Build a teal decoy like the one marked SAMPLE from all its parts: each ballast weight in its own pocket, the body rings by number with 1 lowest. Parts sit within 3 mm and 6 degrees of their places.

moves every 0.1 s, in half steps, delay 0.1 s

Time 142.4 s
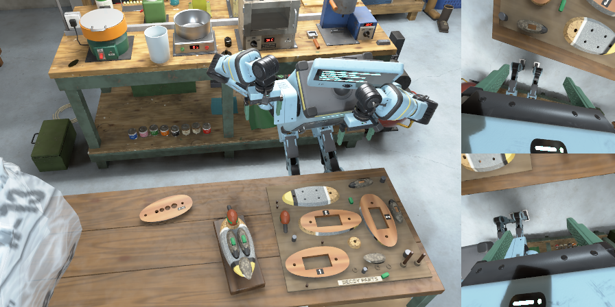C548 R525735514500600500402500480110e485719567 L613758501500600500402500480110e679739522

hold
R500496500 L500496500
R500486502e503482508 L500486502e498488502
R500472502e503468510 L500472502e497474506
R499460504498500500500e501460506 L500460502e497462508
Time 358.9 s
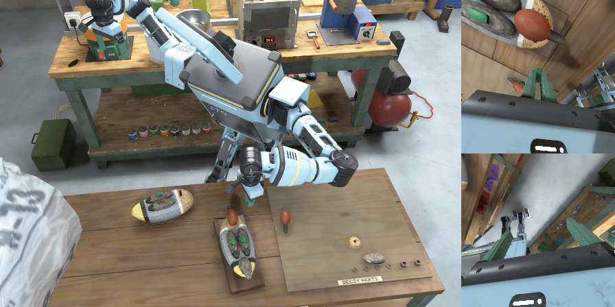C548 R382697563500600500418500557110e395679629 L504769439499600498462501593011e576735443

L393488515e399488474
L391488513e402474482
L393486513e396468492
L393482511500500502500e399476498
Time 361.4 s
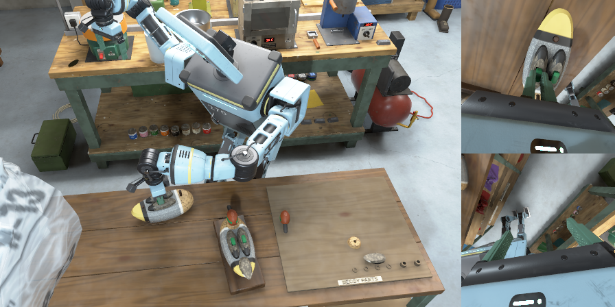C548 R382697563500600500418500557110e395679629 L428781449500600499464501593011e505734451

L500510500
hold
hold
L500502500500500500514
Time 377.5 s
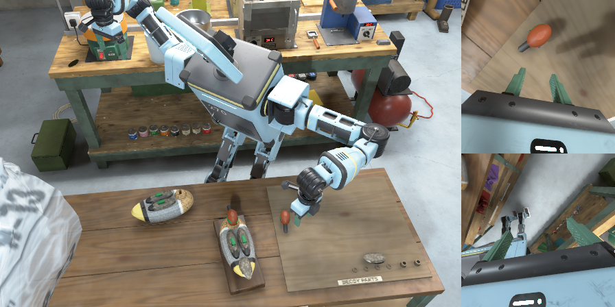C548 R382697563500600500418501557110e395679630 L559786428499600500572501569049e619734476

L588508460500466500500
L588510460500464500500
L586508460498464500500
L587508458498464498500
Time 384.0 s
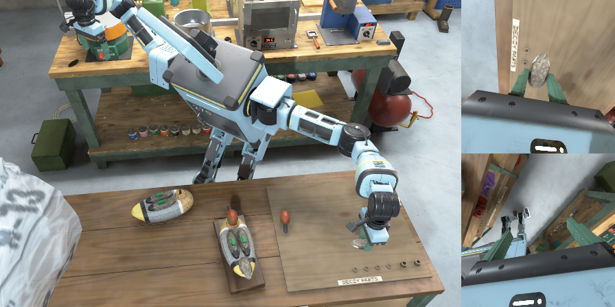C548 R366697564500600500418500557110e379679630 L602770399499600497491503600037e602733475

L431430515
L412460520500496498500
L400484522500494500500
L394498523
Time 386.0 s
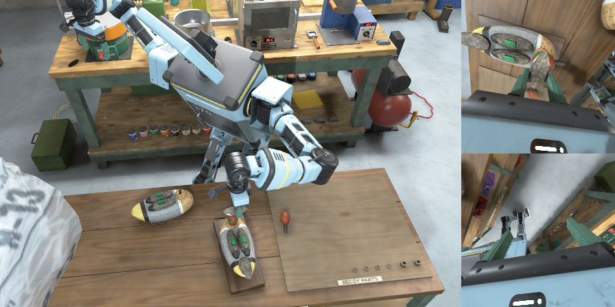C548 R366697564500600500418500557110e379679630 L493760424499600498475502597037e561730444

L396502522500496502500e418472478
L394502523500496502500e412476482
L394502523500496502500e409480487
L396504524500496500500
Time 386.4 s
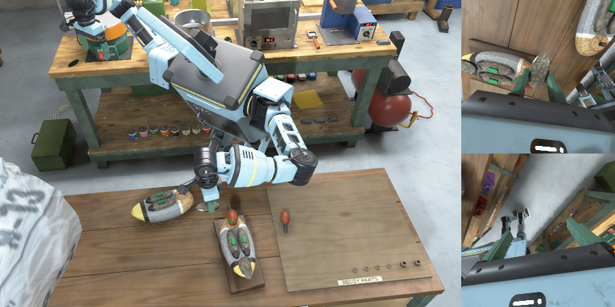C548 R366697564500600500418500557110e379679630 L470761430500600499472501596037e542725440

L396500522500496502500
L396508524500496500500
L394502523500496502500
L394502523500496502500e399490518
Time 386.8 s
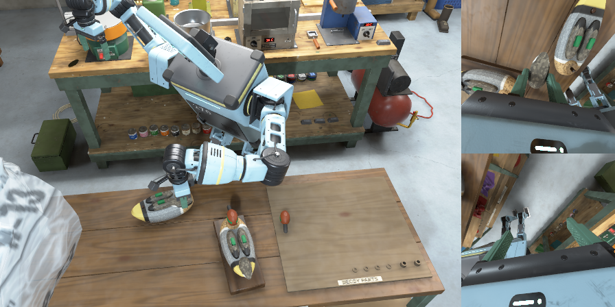C548 R366697564500600500418500557110e379679630 L450761434500600499470501595037e525724440

L396502524500496502500e397486526
L396502524500496500500
L396508524
L402530521498496502500
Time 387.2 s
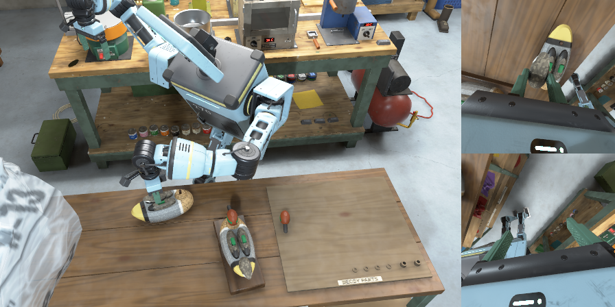C548 R366696564500600500418500557110e379679630 L426761440500600500466500594037e502722446

L413546518498494502500
L440568514
L465580507500498502500
L486568500e494530501
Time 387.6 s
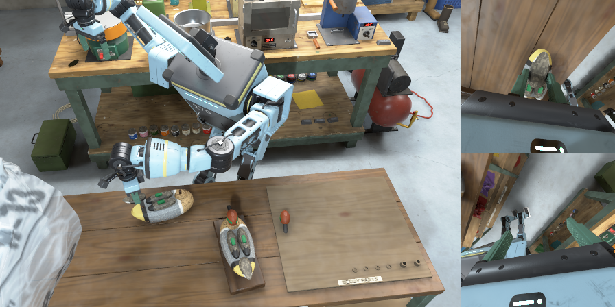C548 R366697564500600500418500557110e379679630 L408771444500600499464501593037e484727455

L498544498
L502518500
L500506500
hold
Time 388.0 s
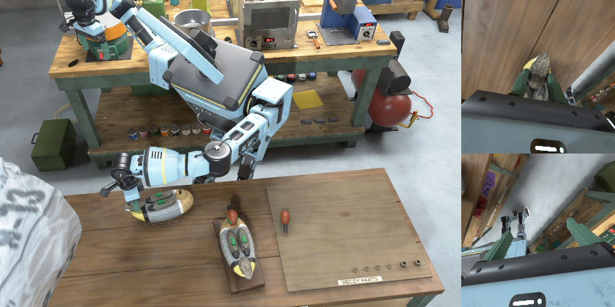C548 R366697564500600500418500557110e379679630 L406781444499600499463500593037e483732455

hold
hold
hold
L502506500500500498500
L502514502
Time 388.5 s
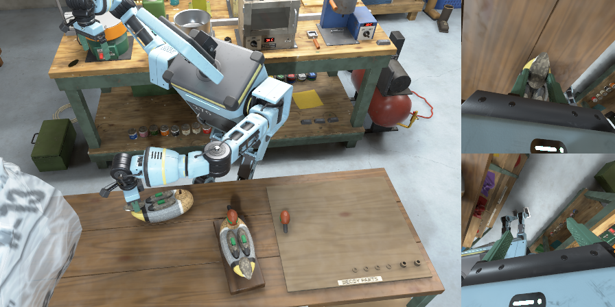C548 R366697564500600500418500557110e379679630 L406782444499600499463500593037e483732455

L502514502
L502512500
L500512500
L500512500
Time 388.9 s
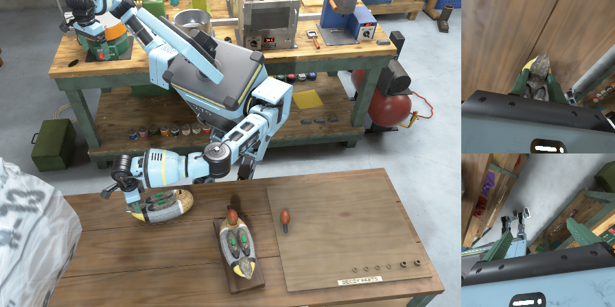C548 R366697564500600500418500557110e379679630 L406784444500600499463501593037e483733455

L498508500
hold
L500502500
hold
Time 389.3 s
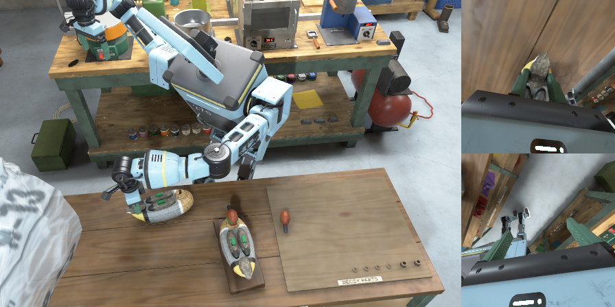C548 R366697564500600500418500557110e379679630 L406786445500600499463501593037e483734455

L500502500500500500514
L500502500500500500510
hold
hold
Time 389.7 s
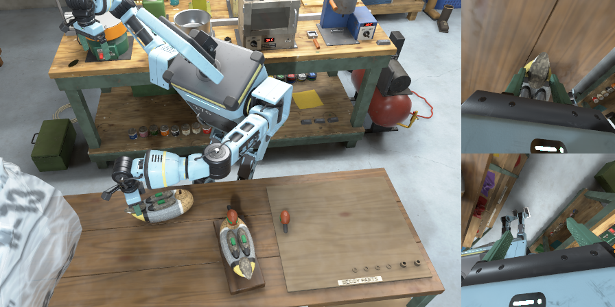C548 R366697564500600500418500557110e379679630 L406786445500600499463501593051e483734455

hold
hold
hold
hold
L500496500
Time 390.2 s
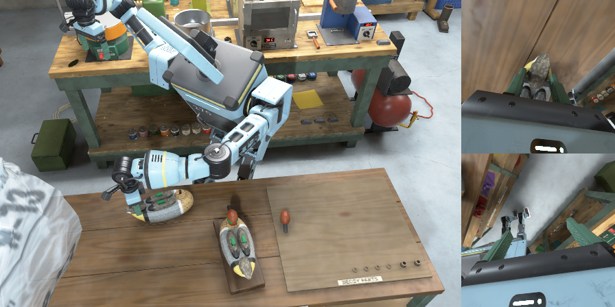C548 R366697564500600500418500557110e379679630 L406786444500600499463501593047e483734455

L500482500500502500500
L502466500
L516454504500506498500
L531452508500512498500
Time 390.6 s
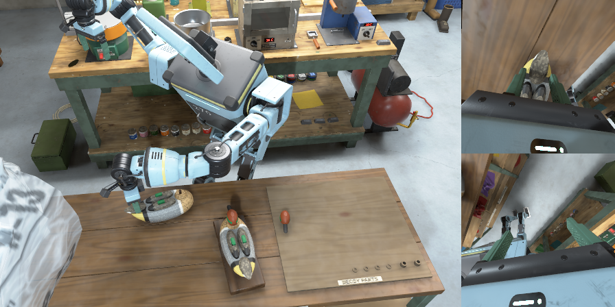C548 R366697564500600500418500557110e379679630 L407781445500600499464501593047e483733455

L545464512502522500500
L558482516502530500500e564490464
L574494520500536500500e572492462
L585498526500536500503
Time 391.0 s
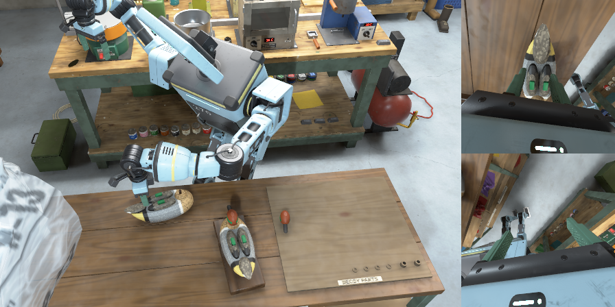C548 R366697564500600500418501557110e379679630 L418774448500600499482501598047e493729449

L593500527502536498500
L595502527502536498500
L597502528500538498500
L597502526500538498500
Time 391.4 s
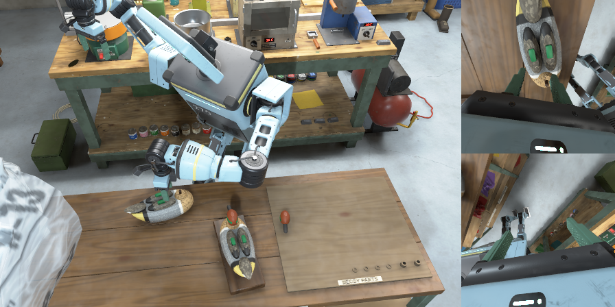C548 R366697564501600500418501557110e379679630 L438775454499600499510501599050e512730442

L596500523502536498500e588502488
L598500520502536498500e594500493
L597502514502536498500
L596502509502538498500
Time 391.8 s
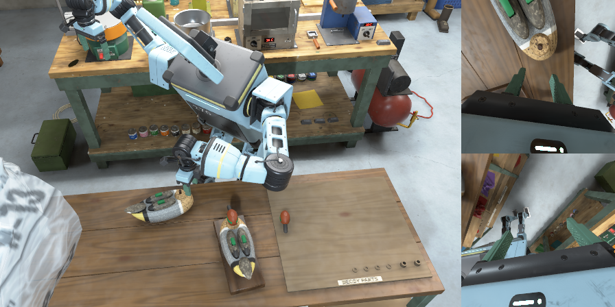C548 R366697564501600500418501557110e379679630 L459775458499600499537501593050e532730439

L596502503500538498500
L597500499500536500500
L598500494502536500500
L596500489502536498500
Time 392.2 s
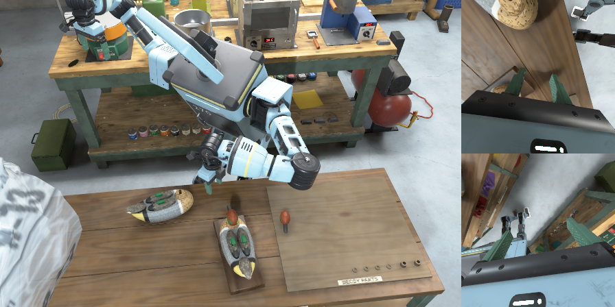C548 R366697564501600500418501557110e379679630 L481775458499600499562502579050e553732442

L595500485500536498500
L596500479500536498500
L596500475500538498500
L595502473500538500500
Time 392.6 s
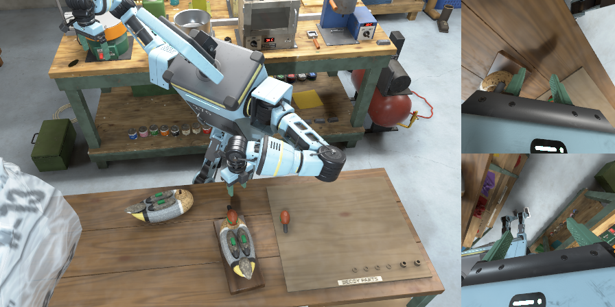C548 R366697564500600500418501557110e379679630 L504775454499600499583501556050e581734454

L593502469500536500500
L594500465500536500500
L594500467500538498500
L589504468500538498500
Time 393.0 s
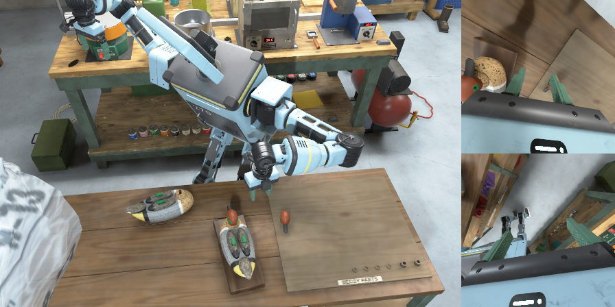C548 R366697564500600500418501557110e379679630 L523775447499600499594502534050e595734467

L579512471500536500500
L568522475500534500500e533504551
L555538481500530500500e525510540
L542550486500524500500e516506531
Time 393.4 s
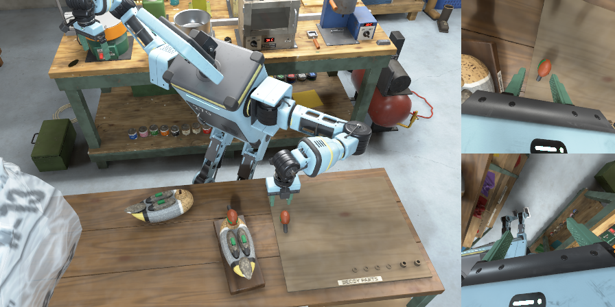C548 R366697564501600500418501557110e379680630 L539779441499600500600501508050e605734480

L525548491500516500500
L510540497500508498500
L500522498498504500500
L498508500
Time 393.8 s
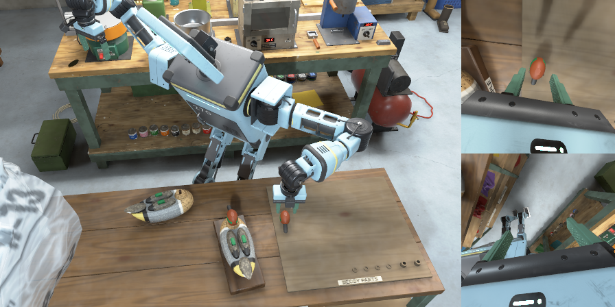C548 R366697564500600500418500557110e379679630 L544789439499600500600501498050e607735485

hold
hold
L500502500
hold
L500500500
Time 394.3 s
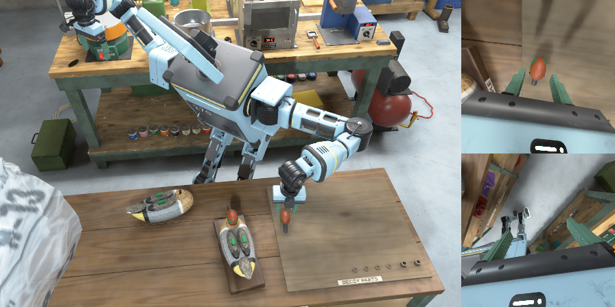C548 R366697564500600500418500557110e379679630 L544789439499600499600501497050e607735485

hold
L500502500
L500512500500500498500
L500526500
L500536500
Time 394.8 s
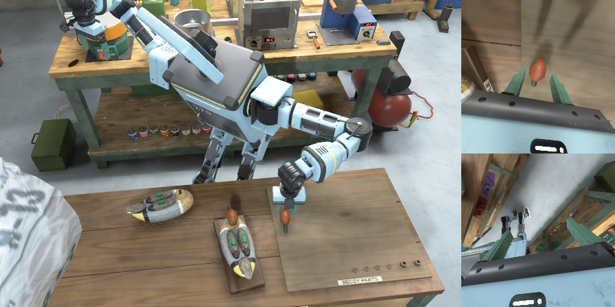C548 R366697564500600500418500557110e379679630 L544791439499600499600501497050e607735485

L500538500
L500534500
L500528500
L502518500
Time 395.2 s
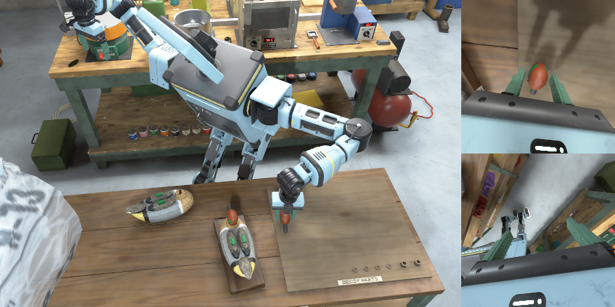C548 R366697564500600500418500557110e379679630 L544799439499600499600500497050e607734484

L500508500
hold
hold
L500500500500500500480
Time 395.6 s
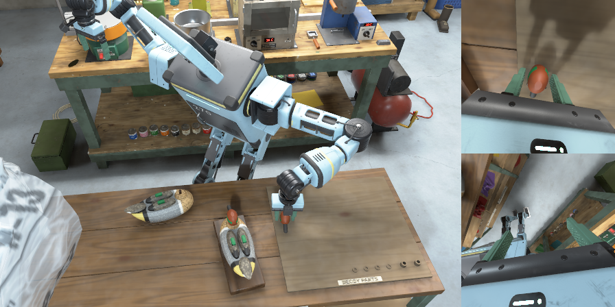C548 R366697564500600500418500557110e379679630 L544801439499600499600501497050e607734484

hold
hold
hold
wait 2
L500484500500498500490
